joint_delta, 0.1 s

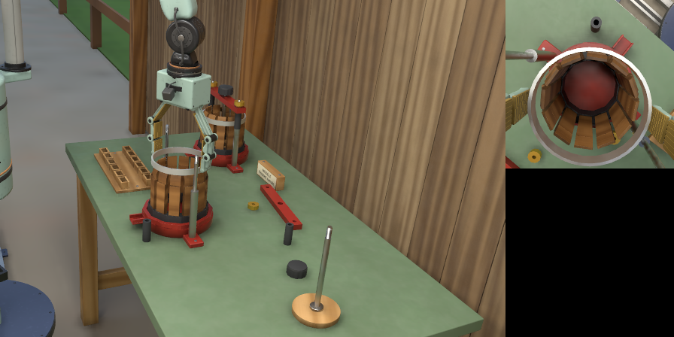R joints -33 41 123 0 16 116, 564 348 192, 0 0 -100, -99 -13 0, 156. Torso joints 239. Base. Camera 1622 -680 832, -56 72 -40, 76 65 9

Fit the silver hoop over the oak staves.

R500502500500497500480 B500500500
